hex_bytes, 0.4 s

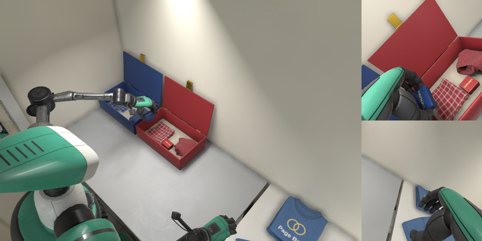R 135 1033 420, 28 94 19, 78 -33 52, 51, tips 15 14 125, 21 79 126, 4 79 125, -12 79 121, -28 81 110. L -173 1031 1015, 12 99 9, -86 15 -49, 46, tips 16 -15 124, 21 -76 125, 4 -76 125, -13 -75 121, -27 -72 109. Base. Camera 1205, -1 73 69, 100 1 0

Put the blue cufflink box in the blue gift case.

800800800800800800791800800800800800800800800800800800800800800800800800800800800800AC08008008008008008008008008008008008008008008007E48D3958
